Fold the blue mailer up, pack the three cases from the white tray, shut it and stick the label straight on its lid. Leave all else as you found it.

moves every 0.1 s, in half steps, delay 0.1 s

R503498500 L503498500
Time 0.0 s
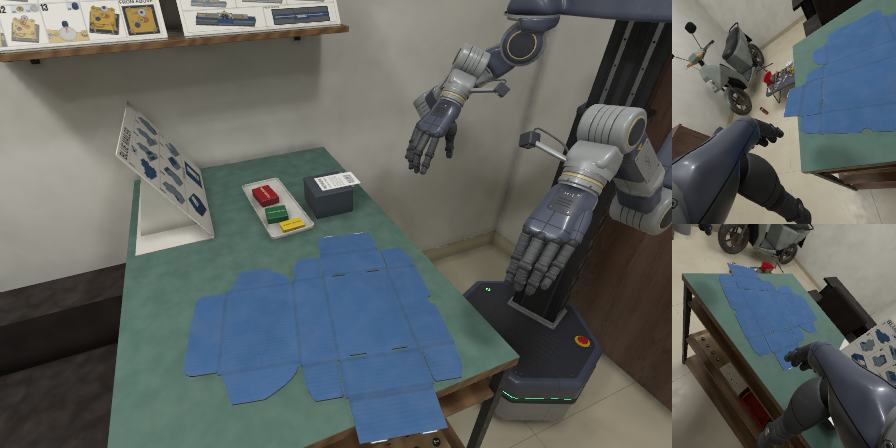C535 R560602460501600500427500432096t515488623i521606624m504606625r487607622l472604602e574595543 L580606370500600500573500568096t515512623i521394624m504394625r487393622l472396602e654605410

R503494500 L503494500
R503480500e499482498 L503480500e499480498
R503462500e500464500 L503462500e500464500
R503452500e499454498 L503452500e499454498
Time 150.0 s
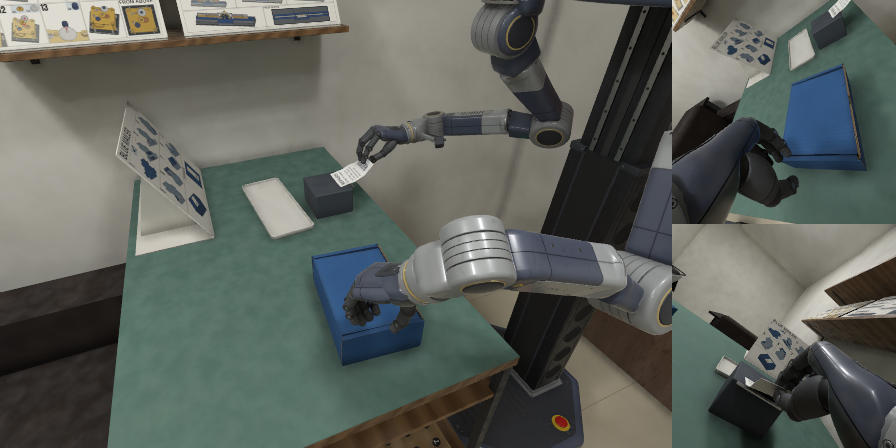C535 R519615495433571476433429476000t515540623i521552625m504554625r488551621l472551609e636589482 L517615348498600502571503430026t515474624i521433625m504432625r487432621l472430609e602596342

R502432499513498460500
R493430485514500461500e507426625
R489436472512502468500i500497499e481456595
R487454448507504478500e467504544
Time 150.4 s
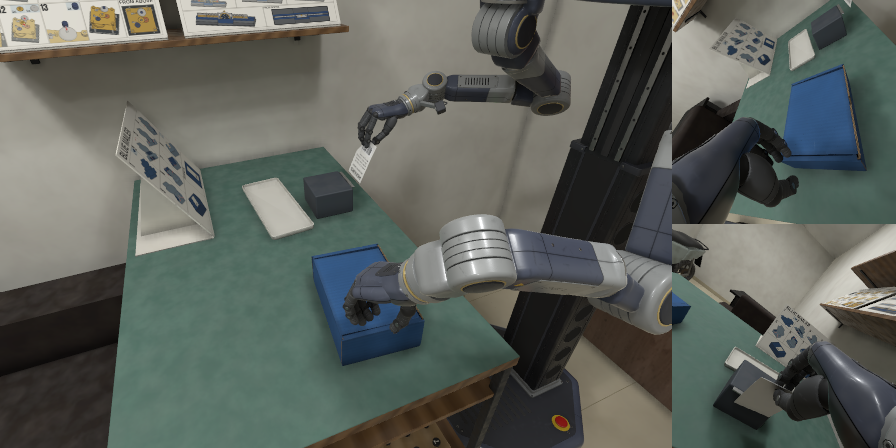C535 R521602494455588483418452469000t515540623i521552625m504554625r488551621l472550609e641575502 L517615349498600502571503430026t515474624i521433625m504432625r487432621l472430609e602595342

R486474425505504488500e462534508
R486488404502504496500e462552480
R486496391500504500500
R486496388500504503500
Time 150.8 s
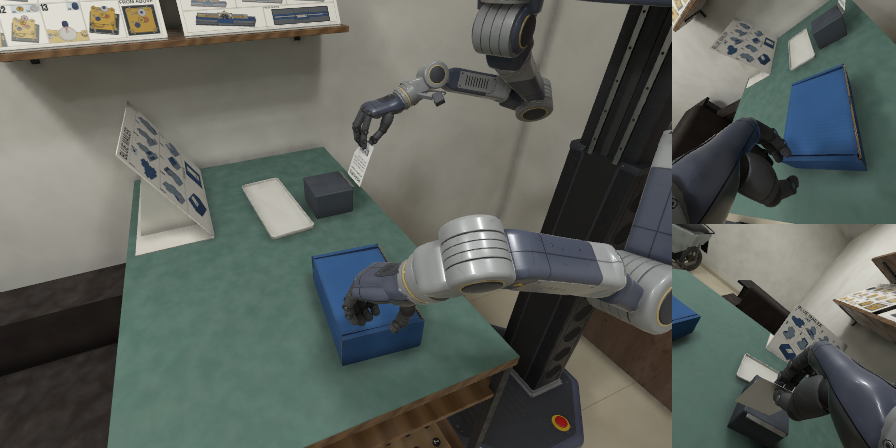C535 R517598476463592487413460469000t515540623i521552625m504554625r488551621l472550609e633581506 L516615348498600502571503430026t515474624i521433625m504432625r487432621l472430609e602595342

R483496388498504504500
R482498387
R482496387500502503500
R485496387500502503500
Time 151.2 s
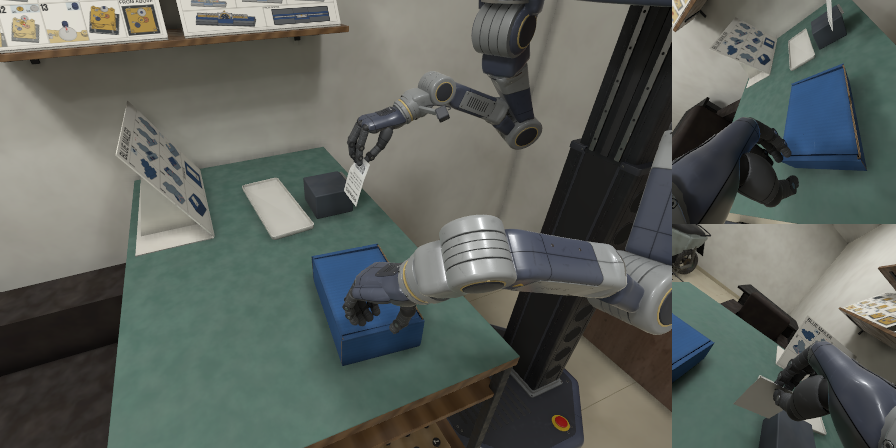C535 R513597450461591487414459472000t515540623i521552625m504554625r488551621l472550609e621595494 L517615348498600502571503430026t515474624i521433625m504432625r487432621l472430609e602595342

R485496387500502503500
R483498385500502503500
R483498385498502504500
R483496385498502504500
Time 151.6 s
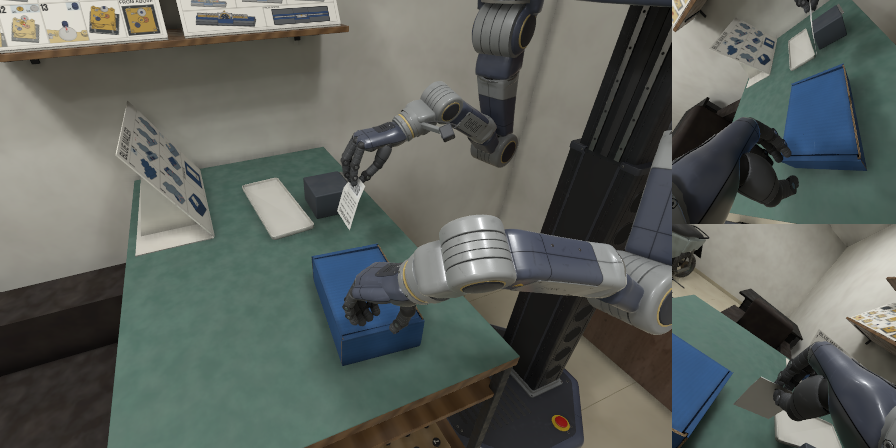C535 R509597424459590487414457473000t515540623i521552625m504554625r488551621l472550609e604604484 L517615348498600502571503430026t515474624i521433625m504432625r487432621l472430609e602595342

R485496387500502503500
R485496387500502503500
R486498388498502504500
R496502406496502511500t499503499m501498499
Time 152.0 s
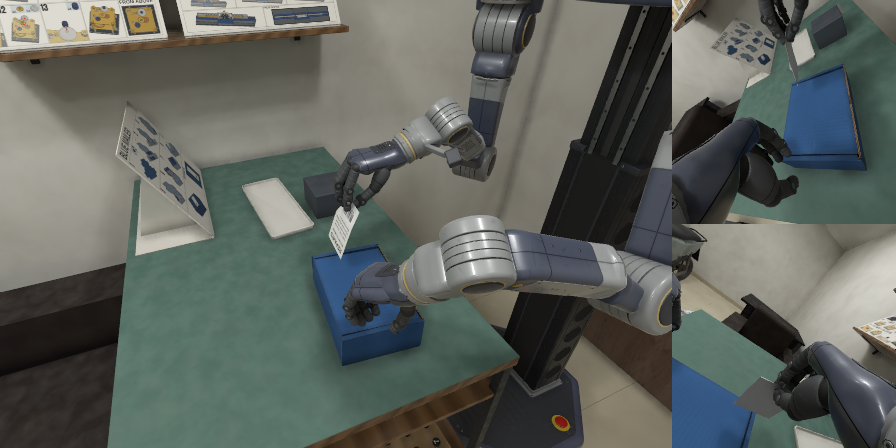C535 R505596399456589488414455475000t515540623i521552625m504554625r488551621l472550609e587607469 L517615348498600502571503430026t515474624i521433625m504432625r487432621l472430609e602596342

R510506428494500521500
R525514452490500535500
R536520469487500543500
R533518483489498536500
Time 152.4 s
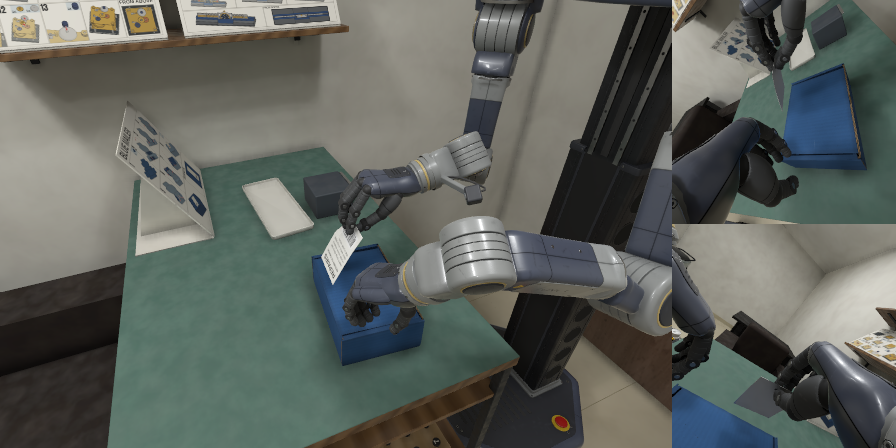C535 R507598384440578484425438479000t515540623i521552625m505554624r488551621l472550609e583606464 L517615348498600503571503430026t515474624i521433625m504432625r487432621l472430609e602596342

R519510492493498519500
R507504499497500508500
hold
R501500502
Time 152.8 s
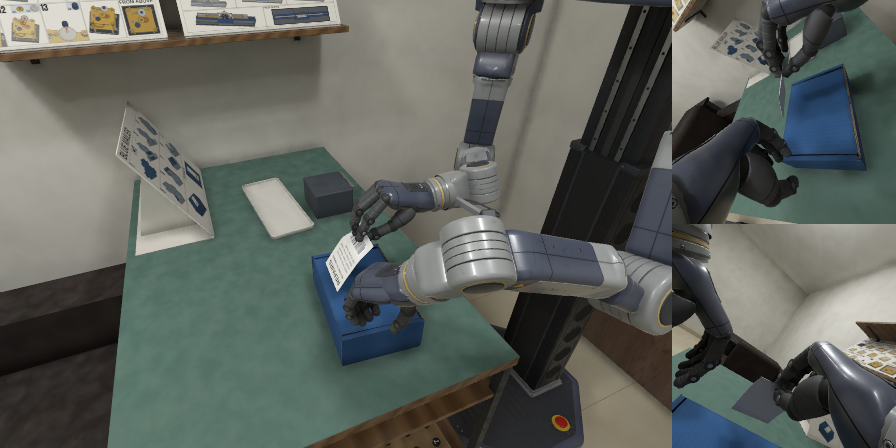C535 R510600382430568480434427482000t515540623i521552625m505554624r488551621l472550609e586607469 L517615348498600503571503430026t515474624i521433625m504432625r487432621l472430609e602596342

hold
hold
R504506502496500498500
R505516503492500497500
R508520503489502496500
